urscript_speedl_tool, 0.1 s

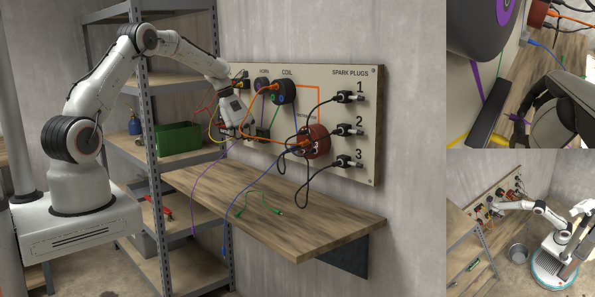R 63 384 1574, 6 87 50, 44 42 -79, 0, tips 25 52 154, 27 78 156, 9 65 88, -14 62 79, -32 60 71. Base. Camera 1315, -2 26 97, 100 7 0

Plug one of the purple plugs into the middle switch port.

speedl(in_tool([0.000, 0.000, 0.000, 0.00, 0.00, 0.00]), a=5)
rq_move(255)
set_thumb([0.000, 0.000, 0.000])
set_index([0.000, 0.000, 0.000])
set_middle([0.000, 0.000, 0.000])
set_ring([0.000, 0.000, 0.000])
set_little([0.000, 0.000, 0.000])
set_base([0.000, 0.000, 0.00])
